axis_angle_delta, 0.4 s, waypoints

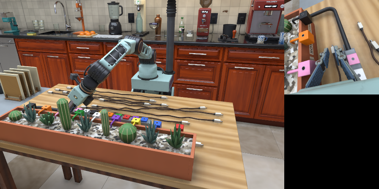R 722 -200 39, 4 -66 -75, -100 3 -8, 20. Base. Camera 1403 370 508, -87 -26 -42, -28 96 -2

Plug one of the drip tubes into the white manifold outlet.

position: -0.1 -0.3 -1.8; rotation: 0.09 -0.55 0.83 0.2
base: 0.0 0.0 0.0
